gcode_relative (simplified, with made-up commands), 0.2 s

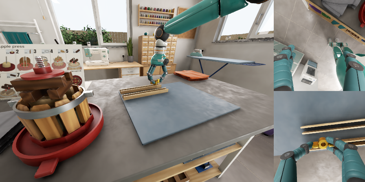R 475 -492 893, 1 0 -100, 43 90 1, 32, tips 0 -24 144, 12 25 146, -12 26 146. L 275 391 1181, 0 0 -100, 0 -100 0, 126, tips 0 75 145, 12 -74 147, -12 -74 147. Base. Head -42 26. Camera 176 -62 1071, 67 -61 -44, -67 -74 0

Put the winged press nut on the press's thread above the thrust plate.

T1 G91 G1 X1.1 Y22.7 Z43.5 A-0.1 B-0.1 C2.6 S17.2
